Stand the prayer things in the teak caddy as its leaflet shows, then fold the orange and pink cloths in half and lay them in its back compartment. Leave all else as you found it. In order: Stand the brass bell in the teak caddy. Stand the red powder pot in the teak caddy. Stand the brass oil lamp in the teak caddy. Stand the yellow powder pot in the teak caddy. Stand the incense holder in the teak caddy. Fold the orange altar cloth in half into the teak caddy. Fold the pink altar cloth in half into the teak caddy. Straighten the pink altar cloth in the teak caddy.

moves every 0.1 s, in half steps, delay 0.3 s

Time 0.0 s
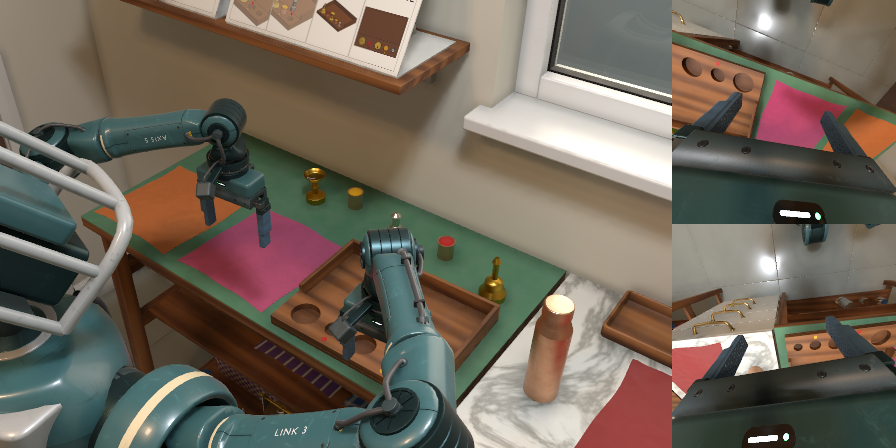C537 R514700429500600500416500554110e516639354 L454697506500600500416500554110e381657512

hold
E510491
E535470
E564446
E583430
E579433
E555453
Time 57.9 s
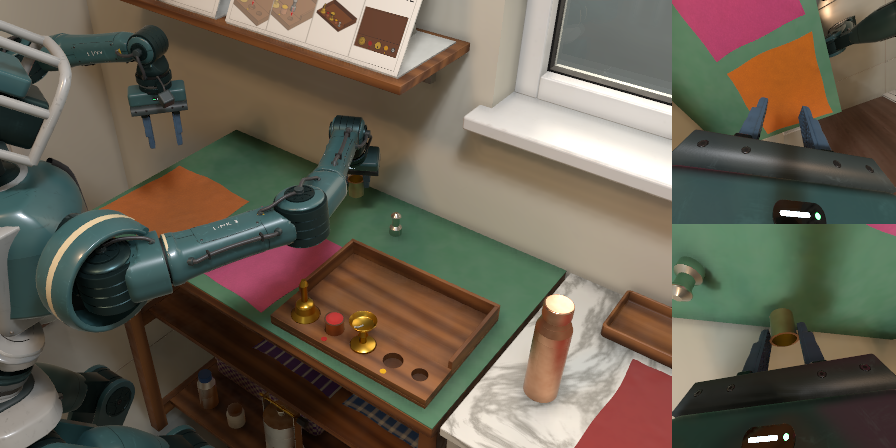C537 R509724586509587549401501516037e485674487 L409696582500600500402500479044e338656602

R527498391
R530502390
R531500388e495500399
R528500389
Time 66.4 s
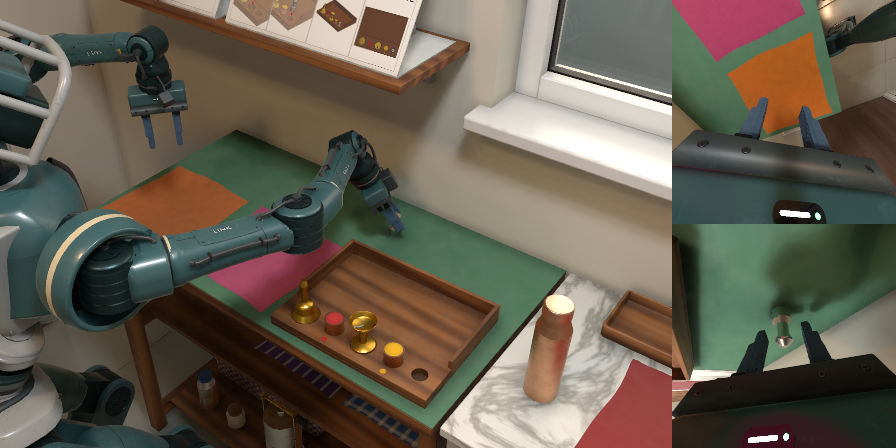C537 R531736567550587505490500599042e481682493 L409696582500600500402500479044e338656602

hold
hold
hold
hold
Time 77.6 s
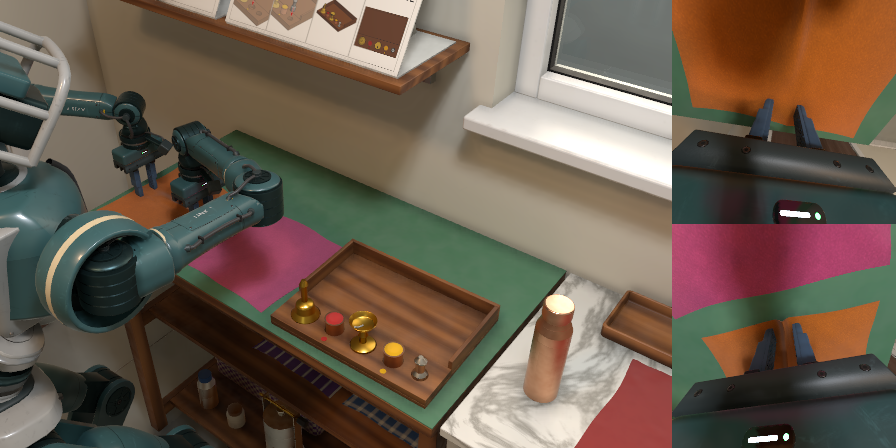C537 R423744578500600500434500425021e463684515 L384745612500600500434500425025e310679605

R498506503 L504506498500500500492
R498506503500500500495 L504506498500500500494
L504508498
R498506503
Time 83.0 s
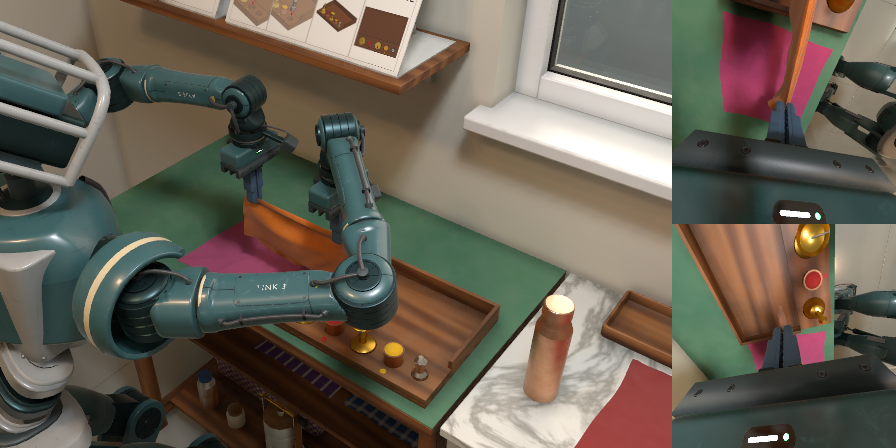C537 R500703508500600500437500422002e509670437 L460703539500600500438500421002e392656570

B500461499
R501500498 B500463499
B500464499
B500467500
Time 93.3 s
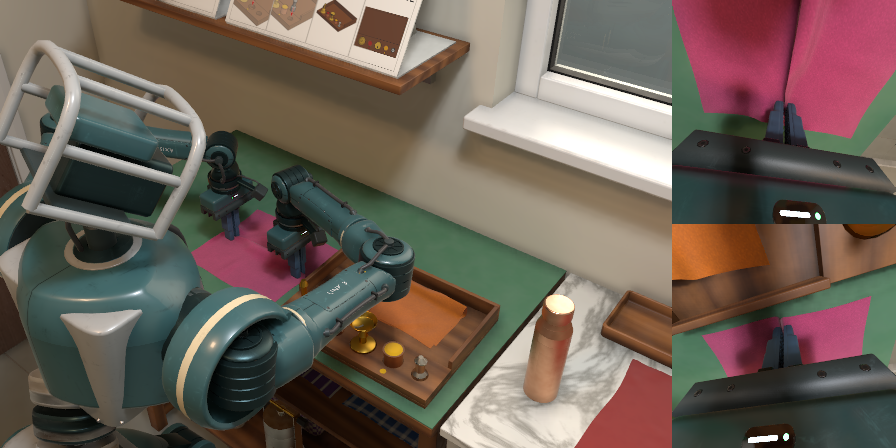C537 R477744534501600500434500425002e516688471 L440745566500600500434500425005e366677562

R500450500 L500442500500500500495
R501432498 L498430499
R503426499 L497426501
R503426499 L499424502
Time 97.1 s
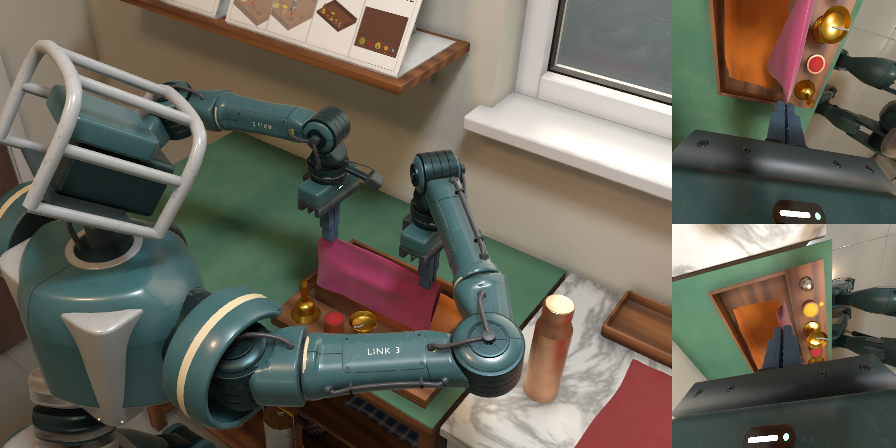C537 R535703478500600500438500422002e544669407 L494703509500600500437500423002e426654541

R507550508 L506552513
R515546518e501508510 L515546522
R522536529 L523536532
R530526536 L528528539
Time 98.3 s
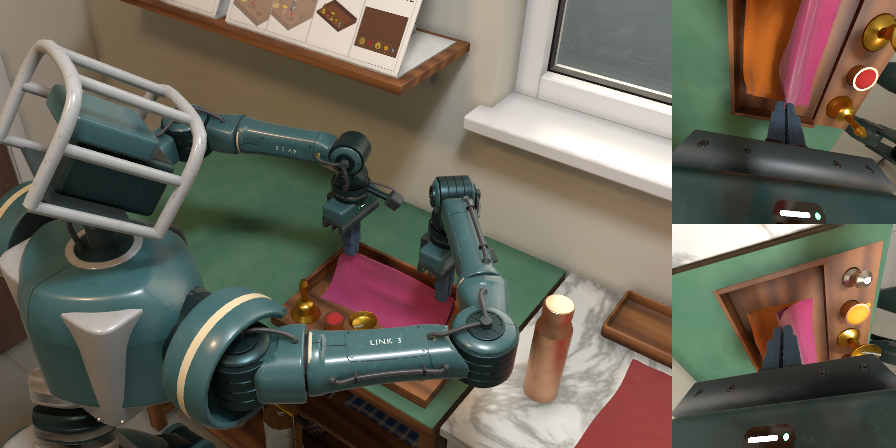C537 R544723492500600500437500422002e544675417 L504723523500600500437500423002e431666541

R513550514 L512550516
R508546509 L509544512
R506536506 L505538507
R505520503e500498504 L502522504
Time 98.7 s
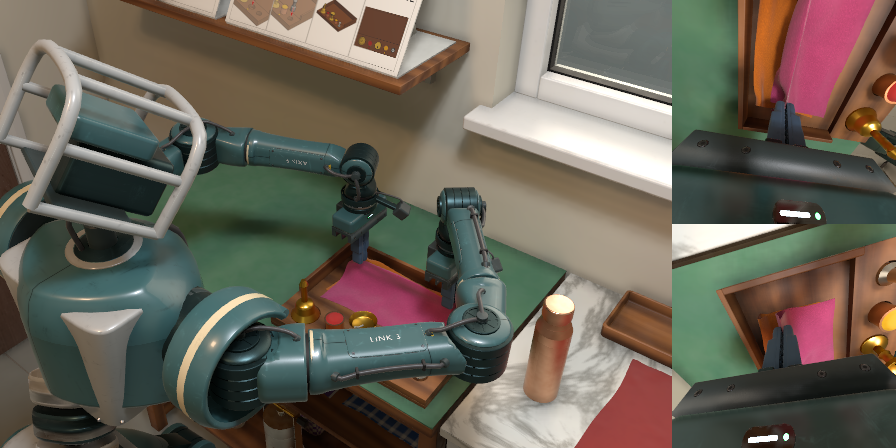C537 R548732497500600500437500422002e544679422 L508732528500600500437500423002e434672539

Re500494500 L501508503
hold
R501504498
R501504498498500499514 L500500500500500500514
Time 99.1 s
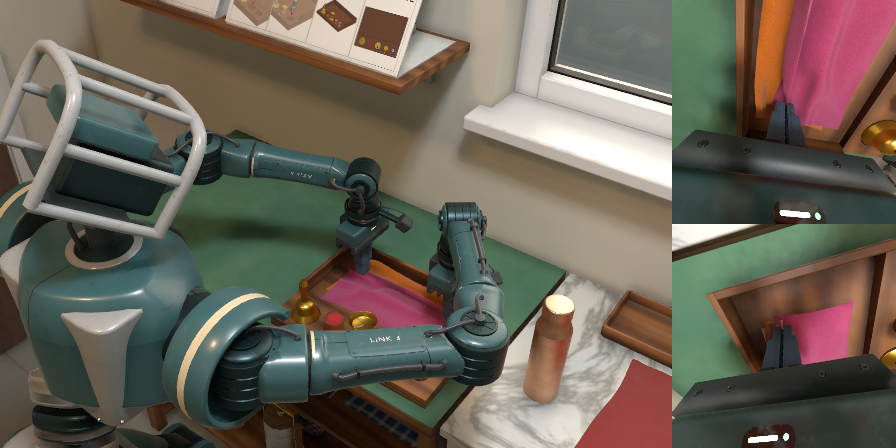C537 R550739498500600500437500422002e543682424 L510740529500600500437500423002e435676538

R500504500 L501500503
R501502503500500500500
R502502504 L503500502
R504504505 L505500503
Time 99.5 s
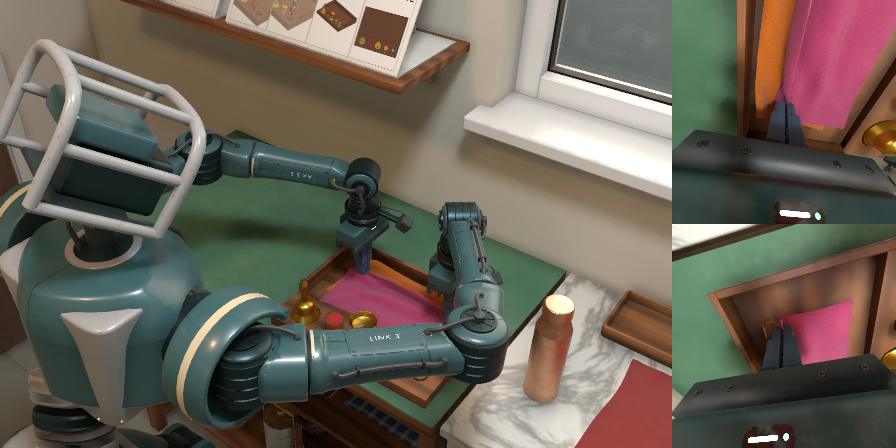C537 R550739498500600500437500423002e543681424 L510740529500600500437500423005e435676538

R507504511 L508502509
R511502518 L512502516
R515498522 L517500522
R516494523 L519494523
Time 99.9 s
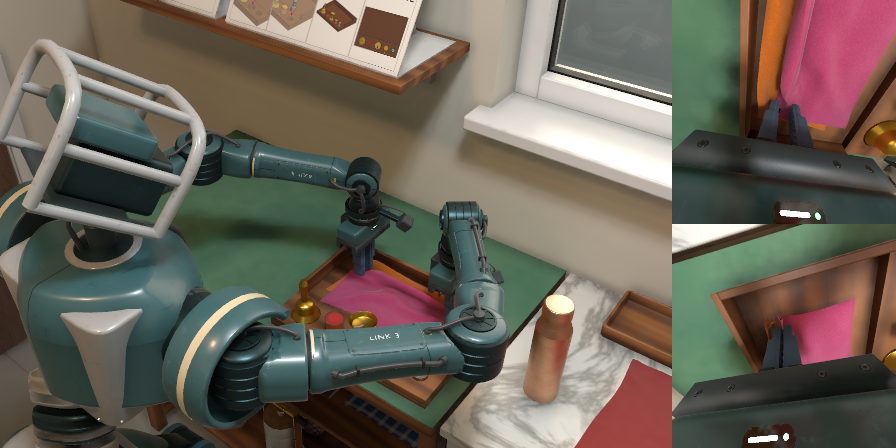C537 R550740499500600500437500423006e543681424 L510740530500600500437500423016e436676537

R513474517 L514474515
R505450507 L504452505
R498432496 L497434498
R491428488500500500510 L489428491500500500511
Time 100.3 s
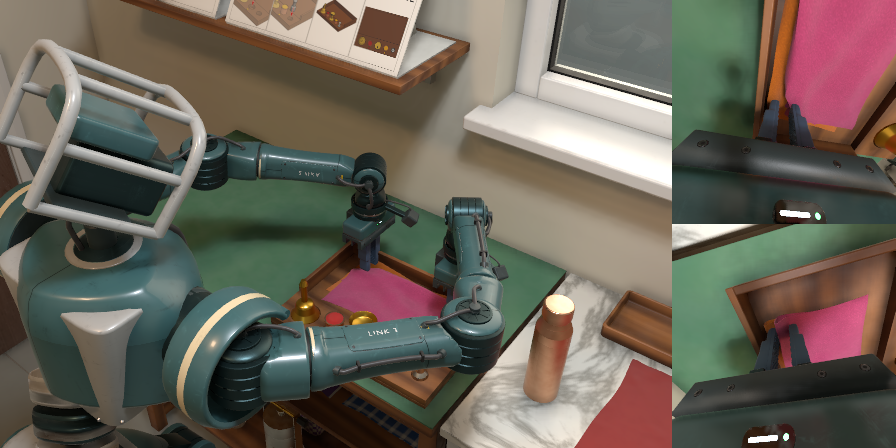C537 R553740503500600500437500423016e542682429 L513740534500600500437500423016e438677534

R481428468 L471428474
R469432445500500500519e509470449 L453432457500500500520
R461434429e508474431 L438436448
R456438424499500502512e504476429 L434438443499500502512e455448529
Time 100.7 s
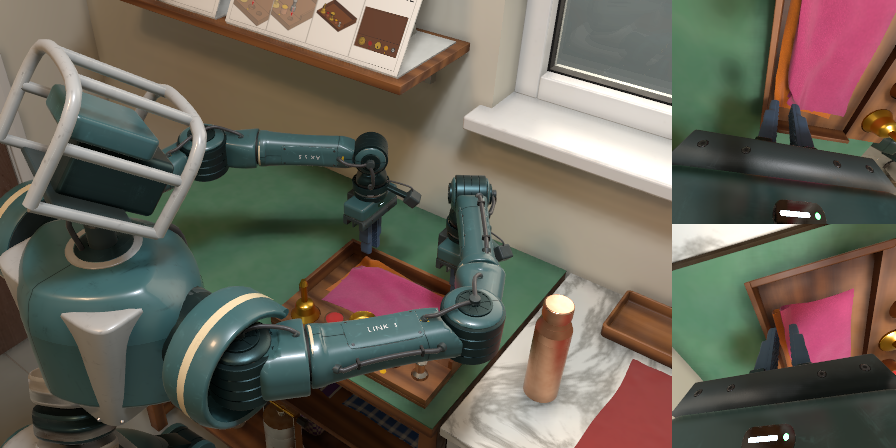C537 R553727503500600500437500422017e543677428 L513728534500600500437500423017e438671535

R455440423 L432438442e456452523
R455438423499500502511 L433438440499500502511
R455438426 L435440441
R459444432497500501505 L441446447500500500504
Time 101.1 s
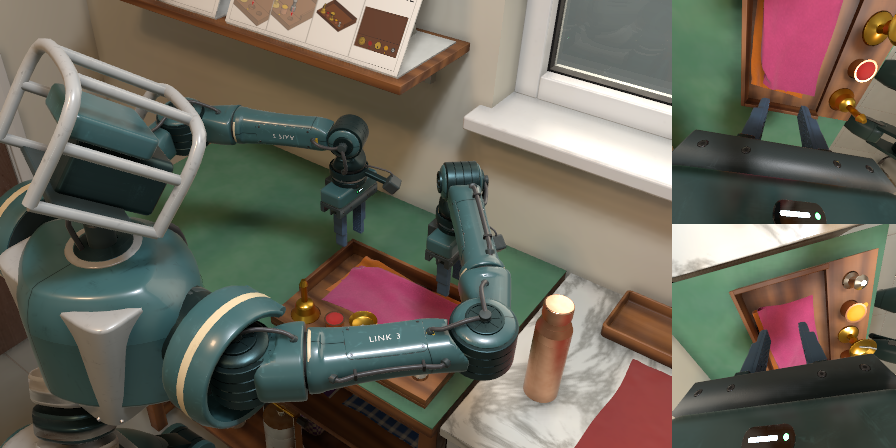C537 R546714490500600501437501422045e544672415 L502714524501600500437500423045e428661542

R468458447 L452458458
R478470462 L466470471
R489486480 L483486485
L494496494
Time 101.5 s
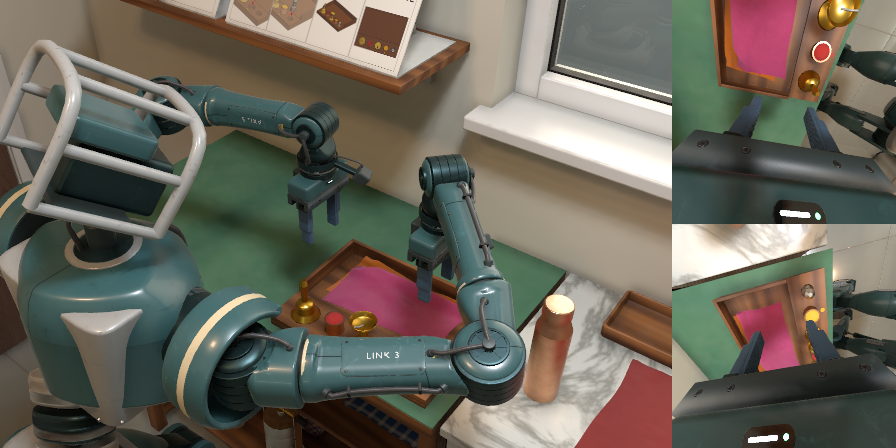C537 R537701474500600500437501422060e543668403 L489701512501600500437501423059e421652545

R500500500 L499500497499500502500
hold
R500500500500502500500 L500502500500502500500
R501506503500508500500 L502506501500508500500
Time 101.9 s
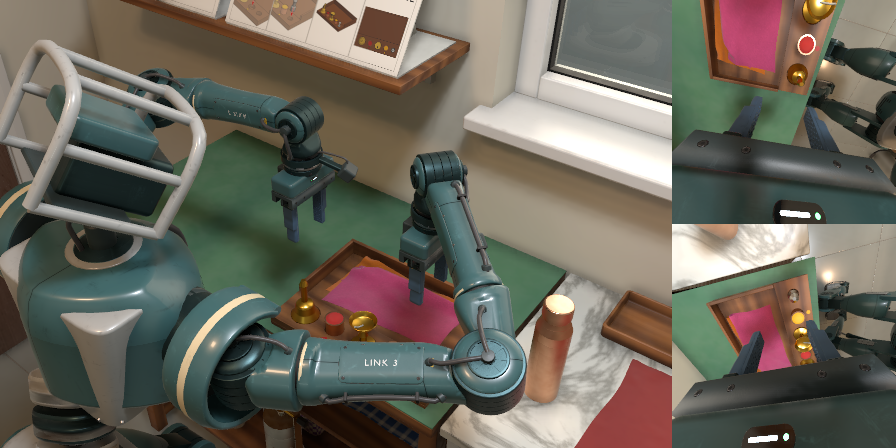C537 R534697469500600500437500422060e543668399 L484697508501600500437501423059e419650546

R501512505500516500497 L505510503500514500497
R500518507500524500500 L508518502500524500500
R502522508501532498497 L508524502500532500500
R501526510501536498500 L510526503500538500500
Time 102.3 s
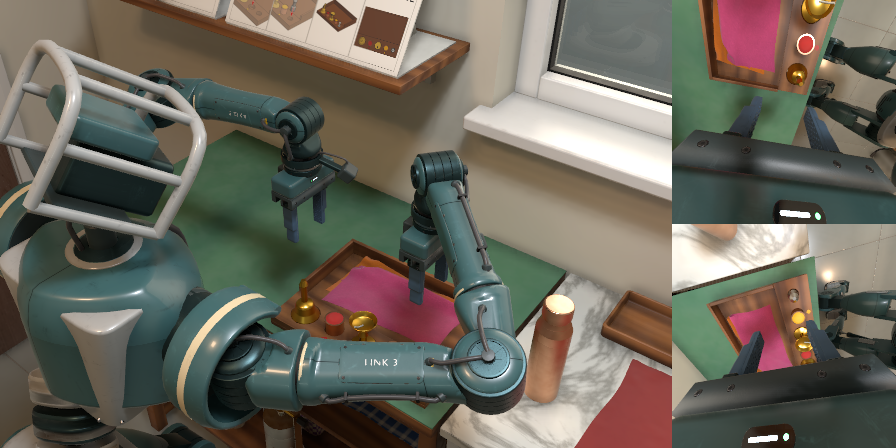C537 R534698469500600500435500424060e543668399 L484698508500600500435500424059e419650546

R501528510500538500500 L511528502500538500496
R501528510502538501500e500500504 L511528502502538501500
R501528510502540501495 L510528503502538501500
R501528510500540500500 L510526503500540500500
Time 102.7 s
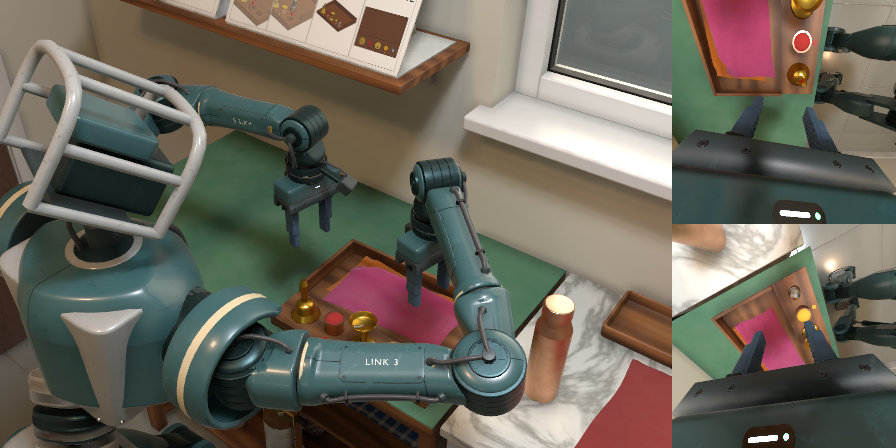C537 R534702471501600500420500439055e543669400 L486702509500600500420500440056e420654546

R501528510500538500500 L510528503500540500496
R503528511500538500500 L510528503500538500500
R501528510500538500496 L510528503500538500500
R501528510500540500500 L510528503500538500500
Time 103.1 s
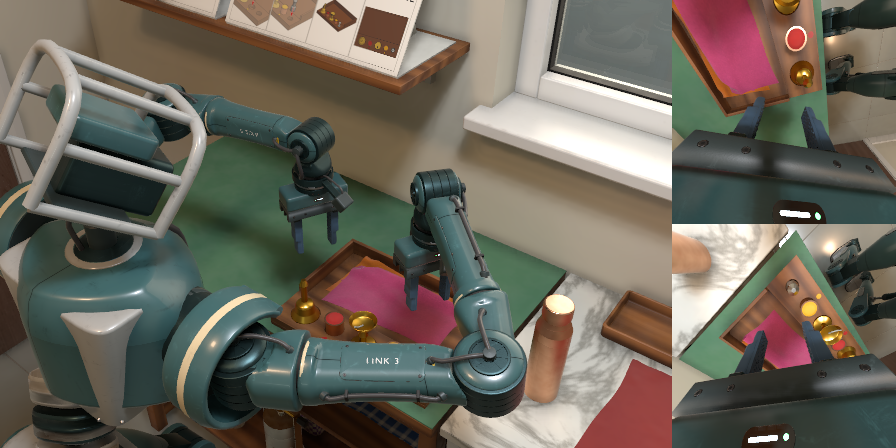C537 R534708473500600500407500464050e543670401 L488708509500600500407500464052e422658546

R501528510500540500500 L510528503500538500495
R501528510500538500500 L509528501500538500500
R501528510501538498496 L511526502500540500500
R501528510501538498500 L510528503500540500500
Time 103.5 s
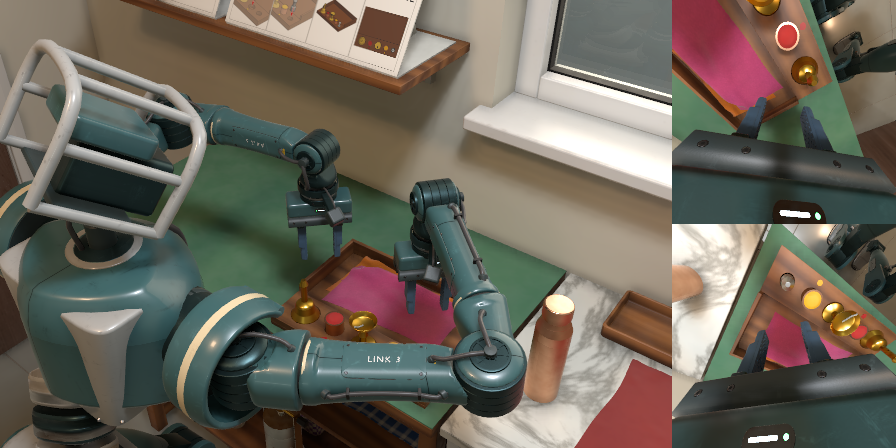C537 R535714475500600500400500492046e543672402 L490714510500600500400500492048e424662546

R501526510500540500497e500500507 L510528503500538500496
R503528511500540500500 L510528503500538500500e506512497
R501526510500538500500 L508528502500538500500
R499528509500538500500 L508526502501538498500
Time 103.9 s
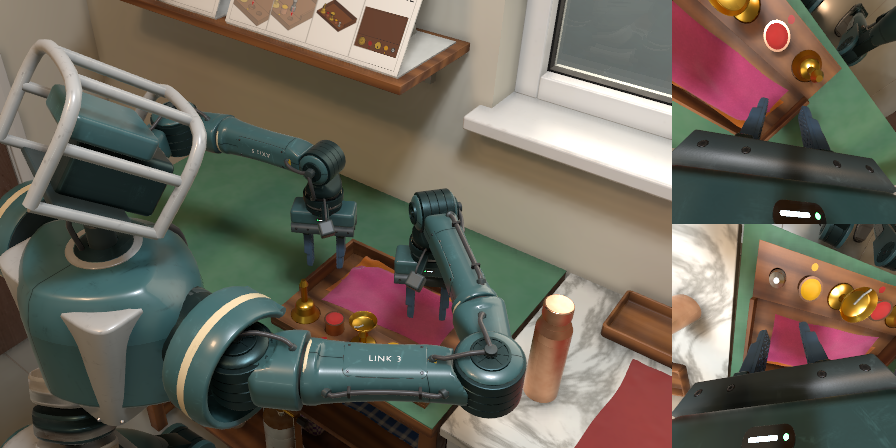C537 R535720477501600500402500520042e544674404 L492720510500600500402500520043e426666546

R500530507500538500497 L508530502500538500496
R502532508501532498500 L508532502500532500500
R501538505503524499500 L506538501500524500500
R500542504502512501500 L504540500500512500500
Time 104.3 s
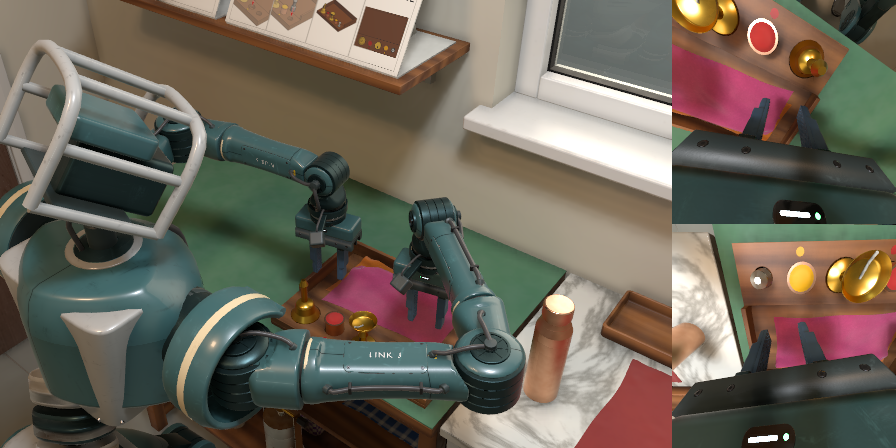C537 R535725479500600500412500547039e544674405 L494726511500600500411500546039e427669545

R501542503 L503542499500504500500
R501526503 L502528501
R500510500
hold
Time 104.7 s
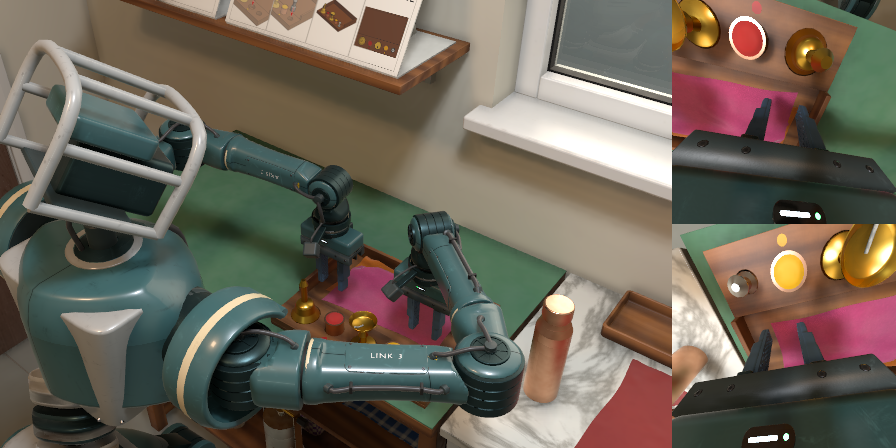C537 R535733481500600500421500562036e544677406 L495733511500600500421500561035e428673545

hold
R500502500 L500502500
R498510499 L501514498
R498520499498498499500 L501526498
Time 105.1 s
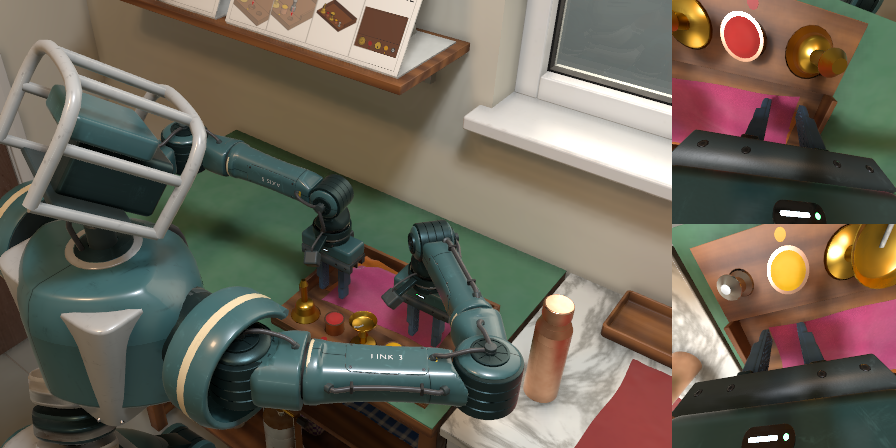C537 R536737481500600500421500562036e544678406 L495737511500600500421500562035e428675545

R498524499 L501530498
R500520500500500500500 L500526500500498500500
R500514500 L500518500
R500510500 L500510500
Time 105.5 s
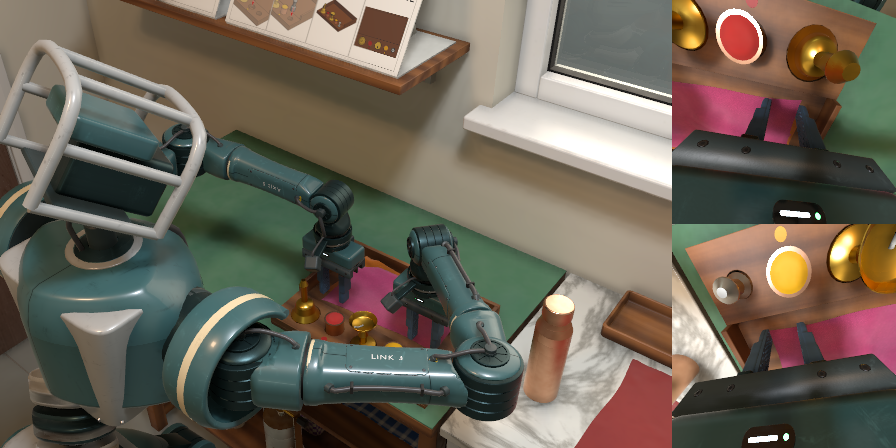C537 R535739481500600500421501561036e544679407 L495740511500600500421500562035e428676544

R500508500 L500506500
R500506500 L500506500
R500508500 L500508500
R500506500500500500492 L500510500500500500493
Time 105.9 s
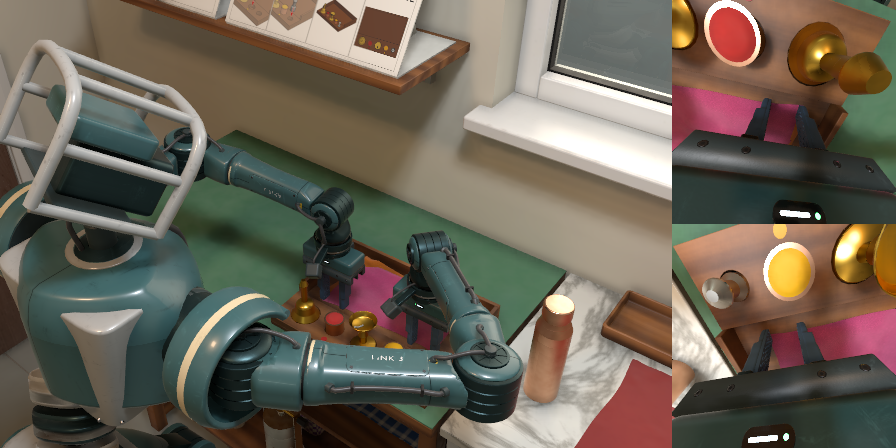C537 R535742481500600500421500561036e544680407 L495743511500600500421500561035e428679544

R497506501 L501508498
R496506502497500501490 L504508498499500502490
R496506502497500501492 L505508496499500502490
R496508502498500499490 L506506494500500500490
R495506504498500499491 L506506494
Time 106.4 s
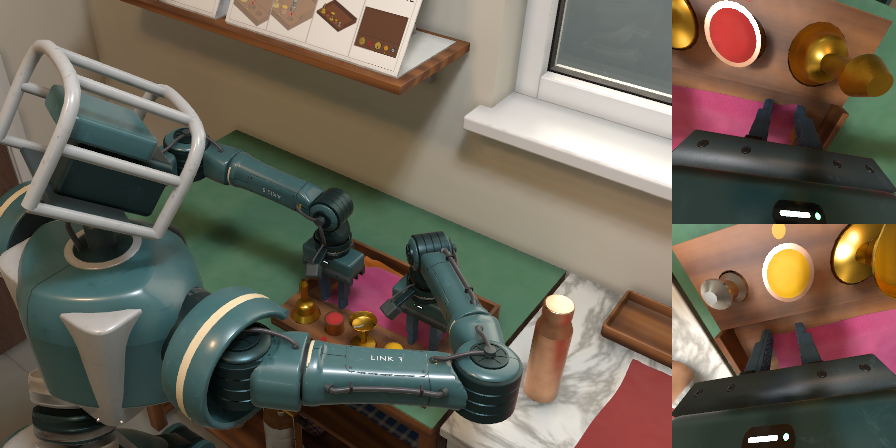C537 R535742481500600501421500561028e544680407 L496743511501600500421500561029e428679544

R494506503497500501492 L507508495500500500492
R494506503 L507508495
R494506503500500500495 L506506497
R494508503 L505506496499500502495
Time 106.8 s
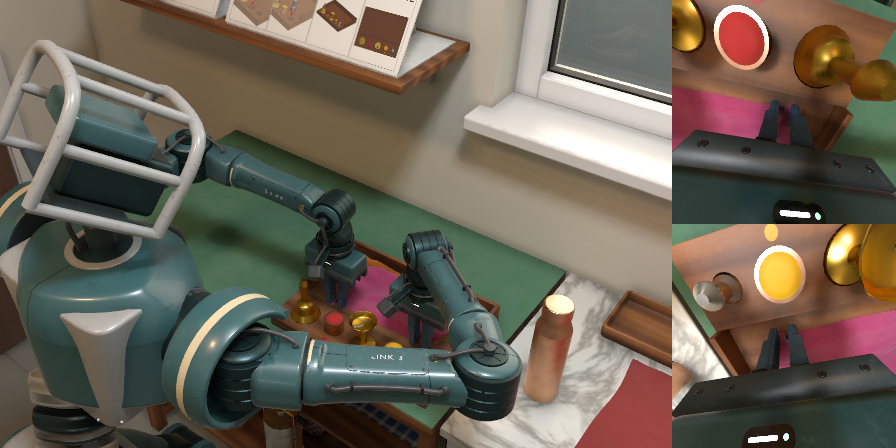C537 R534742482500600500421500561012e544681408 L497743510501600500421500561015e430679543

R495506504 L506508494
hold
hold
L501506498
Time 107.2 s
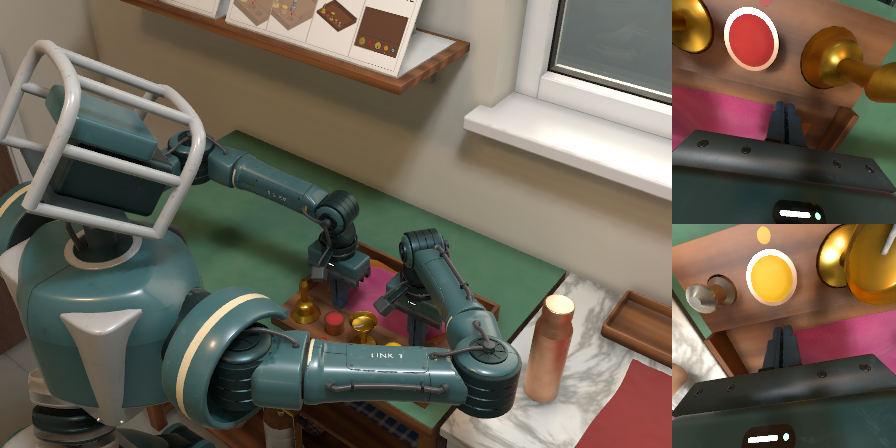C537 R533742483501600501421500561002e544681409 L498743509500600500421500561002e431679542

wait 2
R501490503 L503490502
R504474505 L505474503
R505464507 L504462505
R503464506 L502464504
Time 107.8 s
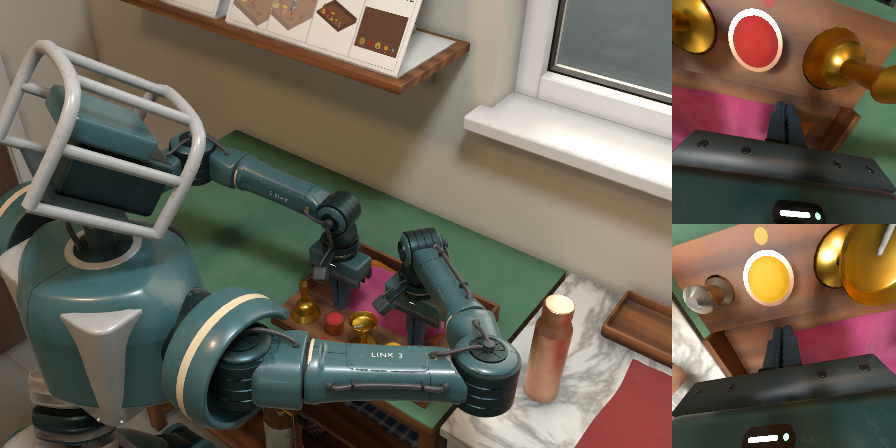C537 R532742483500600500421500561002e544681409 L498743509500600500421500561002e431679542

R502478504 L502478504
hold
R500500500
R500500500
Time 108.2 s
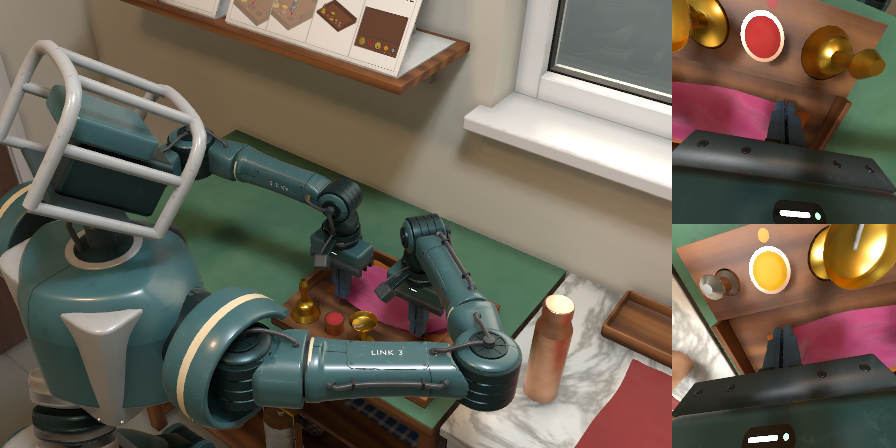C537 R533735484500600500421500561002e544679410 L499737510500600500421500561002e431676542

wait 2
R505486503 L503486506501502498500
R509470508 L507468516
R514450515501500498500 L510448522504502498500
R519440518502500497500 L511440525504500498500
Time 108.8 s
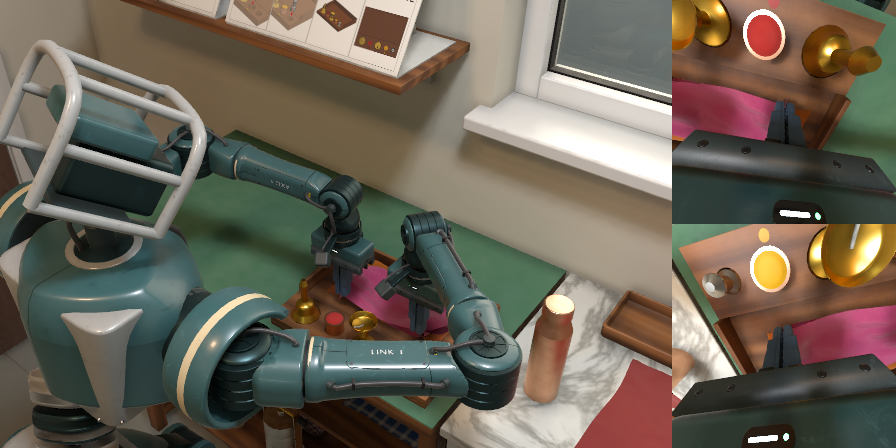C537 R533735484500600500421500561002e544678410 L500736510500600500421500561002e431675542

R519430518504500498500 L511430525504500498500
R517428515504500498500 L508428523504500498500
R515426511505500496500e498466508 L503426518504500498500
R511424504 L500424512504500498500
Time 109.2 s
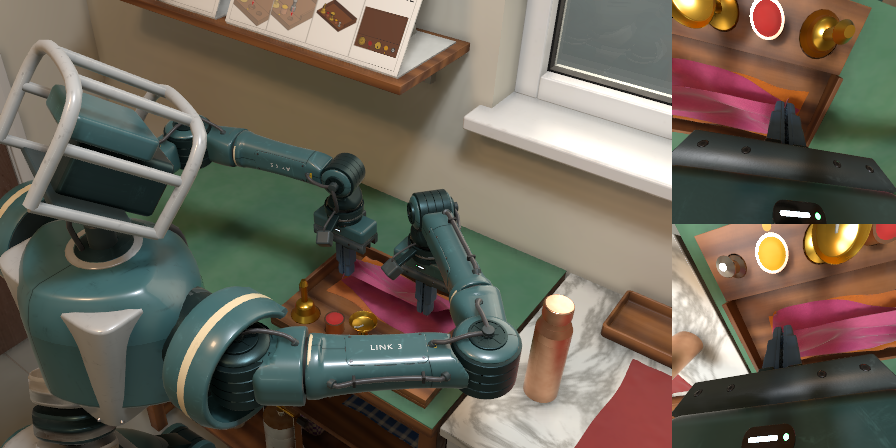C537 R536724487501600501421500561002e544675412 L502725514502600502421500562002e431670542

R507422500502502497500 L496422507
R503424495 L492424502504500500500
R500426488500502496500 L489426496504498500500
R496426484 L486426492504498500500
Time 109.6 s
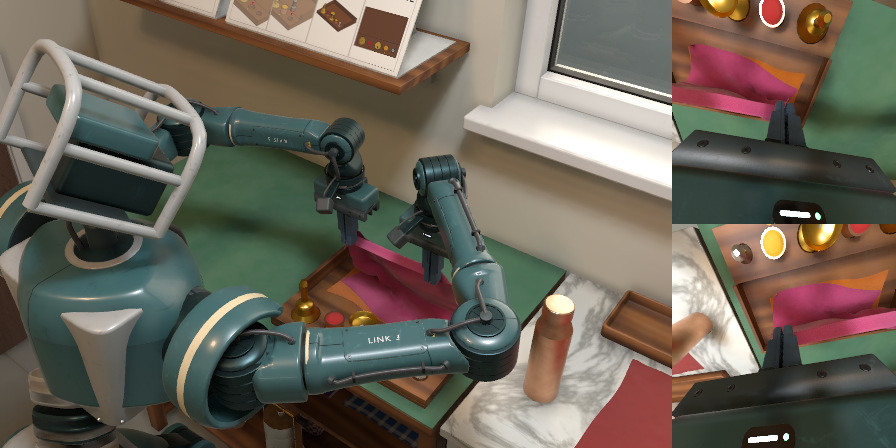C537 R538708490503600505420499561002e544669414 L503709517505600504422501562002e430662541

R495426481502502497500e493464492 L484426488504500500500
R493426480502502497500e489450487 L481426489504500500500
R493428480e485442482 L482430487e490454485
R495432481500502496500e483442485 L483434490503498502500e486444480
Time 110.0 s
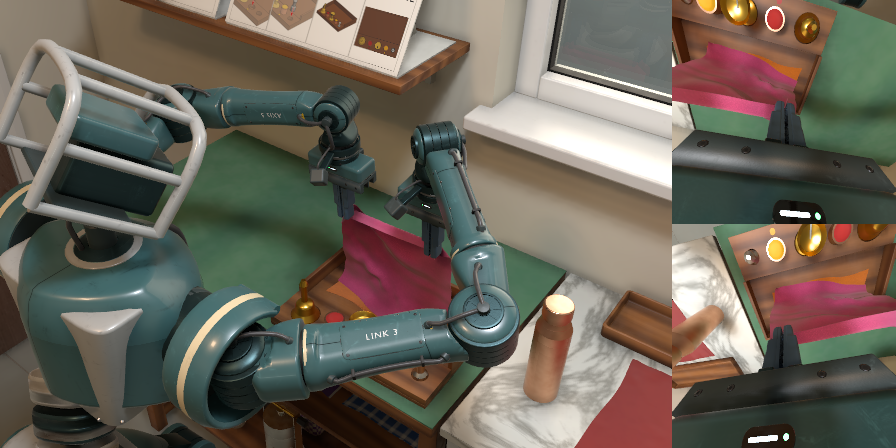C537 R537692488504600506421499561002e543664415 L501693515506600506421501562002e429654539

R498446483e483452485 L486446492e488454481
R499462486e489470491 L489460496503498502500
R502480492e495486497 L492480502
L493494505502500501500
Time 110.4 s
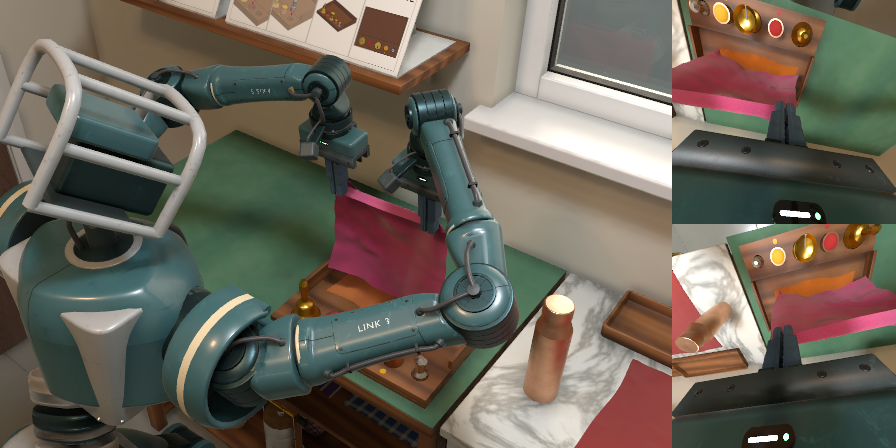C537 R534677485506599508420499561002e540653412 L499679512507599507421501562002e427644536

hold
hold
hold
hold
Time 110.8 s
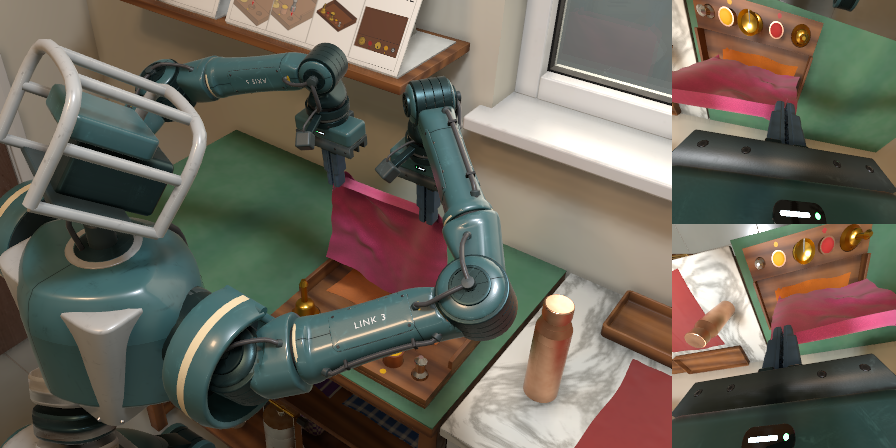C537 R534673484506599509420499560002e539649411 L498675511508599508422501562002e426641534

hold
hold
hold
hold
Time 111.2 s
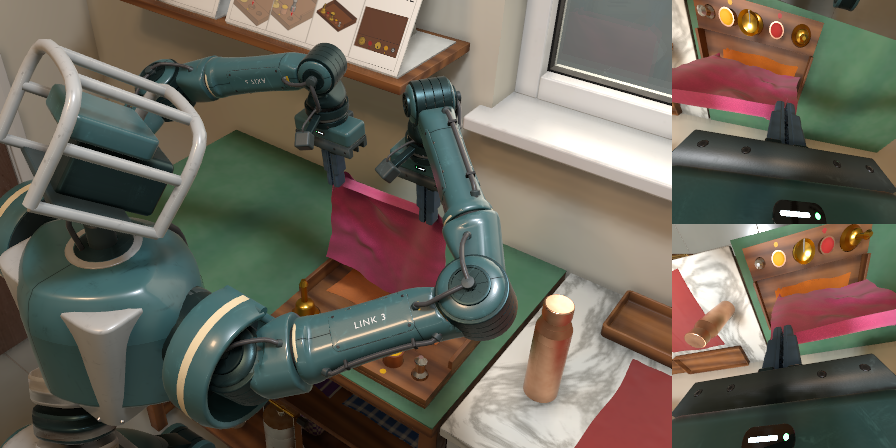C537 R534673484506599508420499560002e539649411 L498675511508599508422502562002e426641534

hold
hold
hold
hold
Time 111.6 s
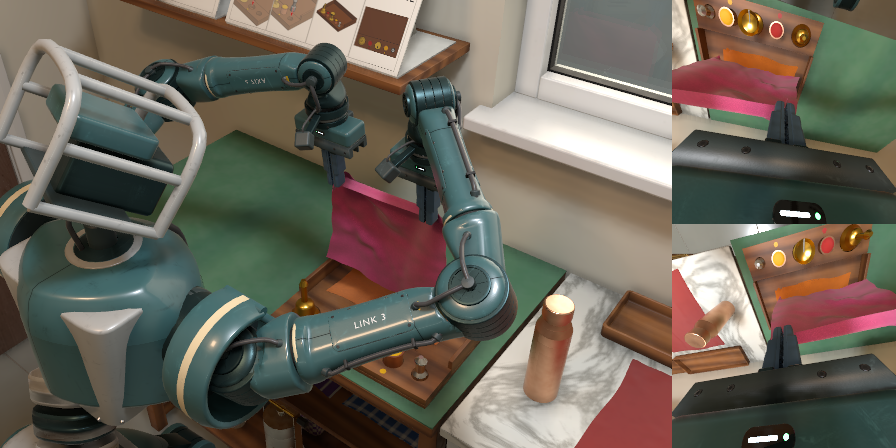C537 R534673484506599508420499560002e539649411 L498675511508599508422502562002e426641534

hold
hold
hold
hold
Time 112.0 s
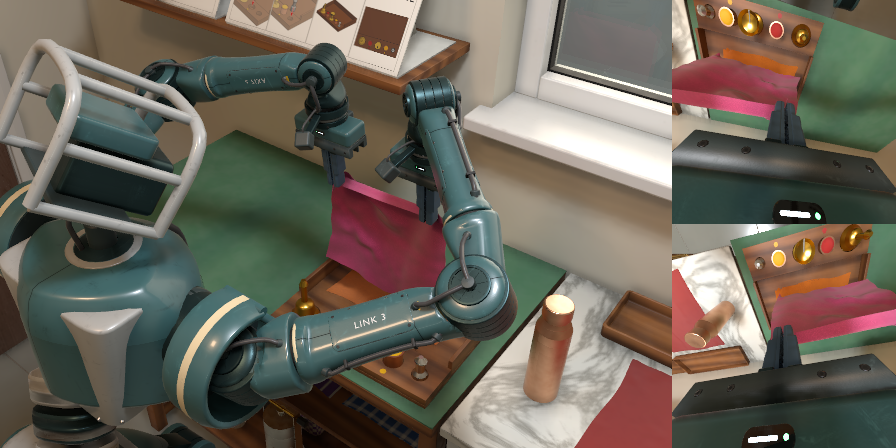C537 R534673484506599508420499560002e539649411 L498675511508599508422502562002e426641534

hold
hold
hold
hold
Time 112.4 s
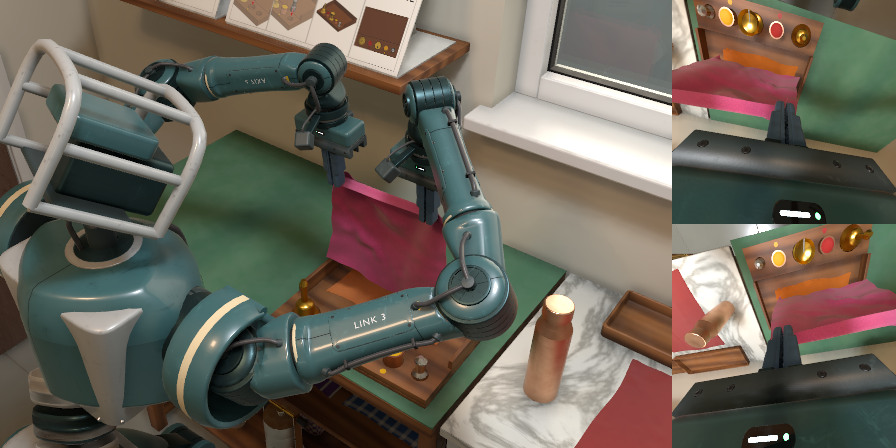C537 R534673484506599508420499560002e539649411 L498675511508599508422502562002e426641534

hold
hold
hold
hold
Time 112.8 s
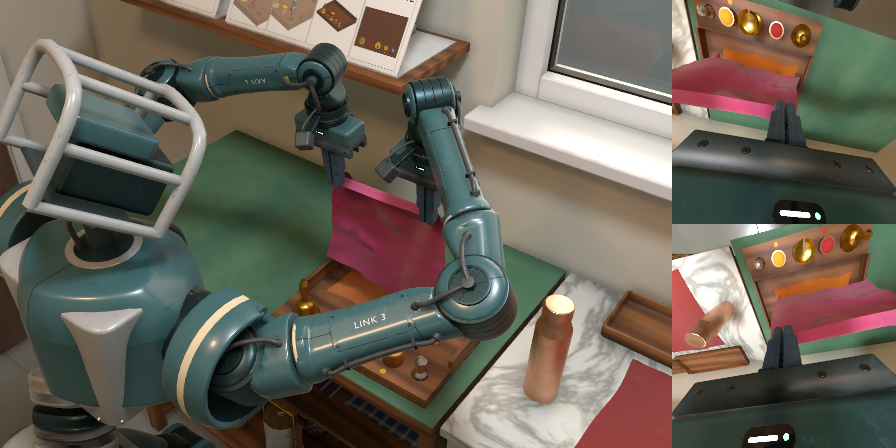C537 R534673484506599508420499560002e539649411 L498675511508599508422502562002e426641534

R500512488 L492514498501496505500
R492520482498504496500 L487524490503494506500
R490526478 L484530484
R487526479 L482530483
R487526479 L484532484
R486526480 L485532482
R486528480 L486532480
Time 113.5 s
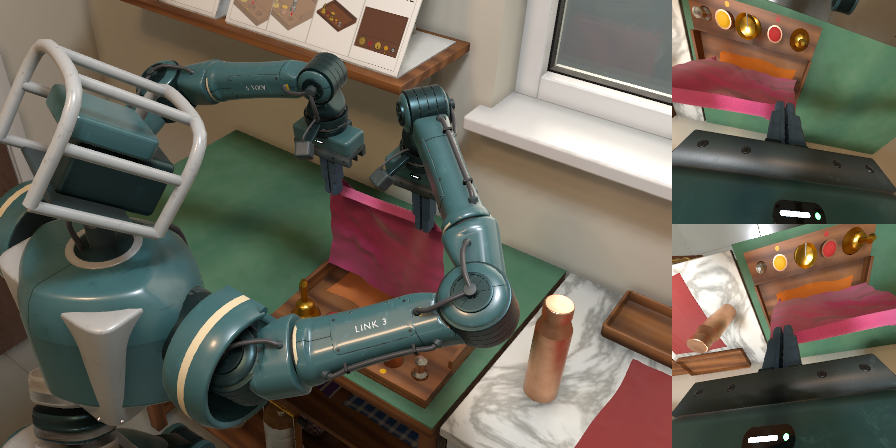C537 R532676481507599508421501561002e539650409 L496678509506599509421499561002e427641534

R487530483 L487534483
R493534489 L492538491
R499536497 L498538499
R508538509 L509538512
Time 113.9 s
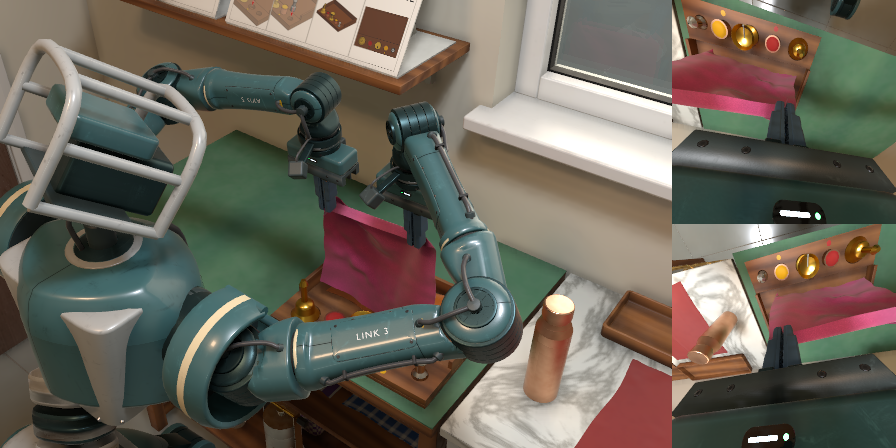C537 R528681478507599508421501562002e540652405 L494684505506599509420499561002e426643536

R518534520501502498500 L516534523502500501500
R524532530 L521532531503500499500
R528530532503500499500e502504517 L527530534
R528532535504500498500 L527532537501500498500
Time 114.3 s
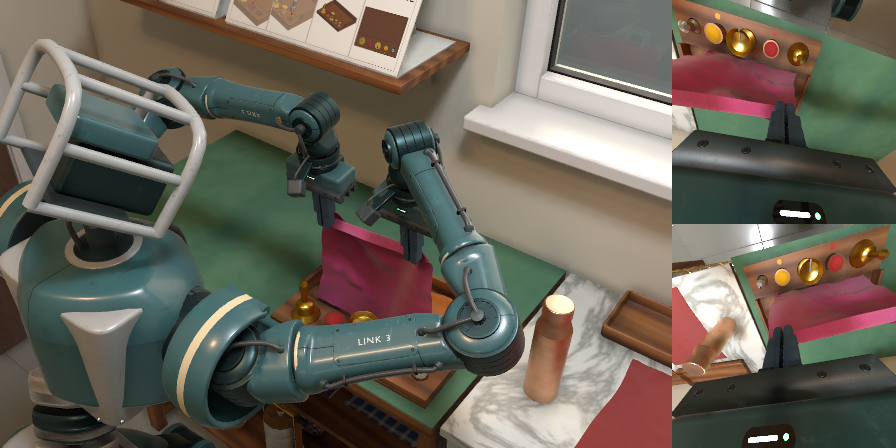C537 R528688477507599507421501562002e541655403 L493691504505599509420499560002e427647538

R528534535 L527534537504500498500
R528536535502500497500 L526536536
R528536532502500497500 L527538534504500498500
R526538531504500498500 L525538533
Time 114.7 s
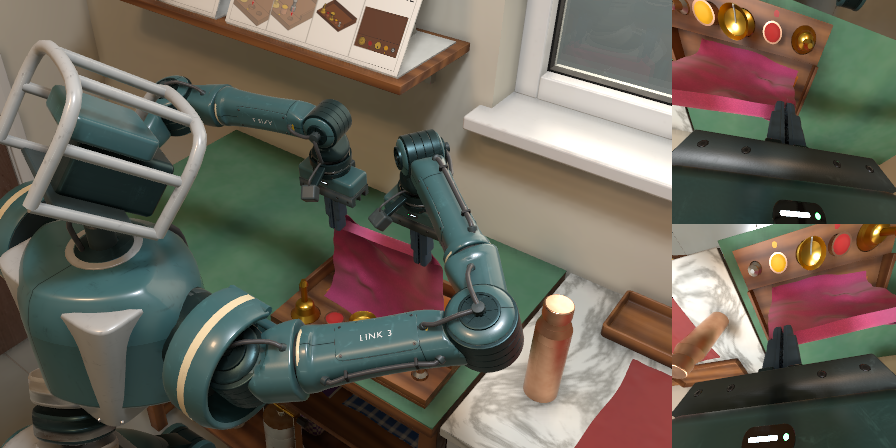C537 R533695484508599509422501562002e541657407 L499698511506599510420499561002e428651538

R526538531504500498500 L525538533504500498500
R527540529 L525538533
R526538531502500497500 L525540533
R526538531 L525540533501500498500
